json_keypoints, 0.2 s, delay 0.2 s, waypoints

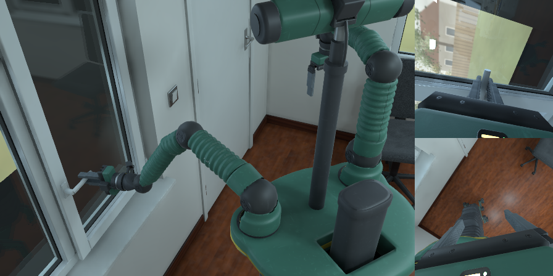R 363 -268 1445, 0 0 -100, 0 -100 0, 110. L 662 616 1167, 70 71 -12, -9 -8 -99, 17. Base. Camera -696 694 2314, 72 -33 -62, -45 -89 -5
{"right": {"points": [363.8, -268.4, 1565.0, 363.5, -203.2, 1445.1, 363.5, -333.2, 1444.9]}, "left": {"points": [578.1, 531.2, 1181.4, 660.0, 614.4, 1148.3, 663.5, 617.4, 1184.7]}, "base": [0.0, 0.0, 0.000]}

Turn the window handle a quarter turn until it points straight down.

{"right": {"points": [362.4, -267.4, 1565.6, 362.2, -202.4, 1445.6, 362.2, -332.4, 1445.5]}, "left": {"points": [584.7, 546.0, 1181.7, 670.1, 627.3, 1157.0, 672.0, 628.8, 1176.8]}, "base": [-0.1, 0.0, 0.000]}
